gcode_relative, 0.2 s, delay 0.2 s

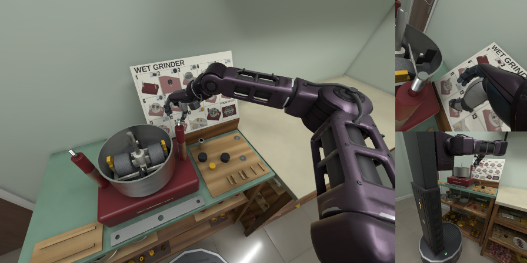R 545 7 1051, 4 18 -98, 61 77 17, 39, tips 13 13 105, 20 65 105, 5 65 105, -9 34 55, -18 32 50. Base. Head -8 46. Camera 131 -13 1393, 69 -9 -72, -14 -99 0

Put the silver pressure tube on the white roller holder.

G91 G1 X3.0 Y-29.8 Z-37.9 A0.3 B-1.8 C0.9 S39.5
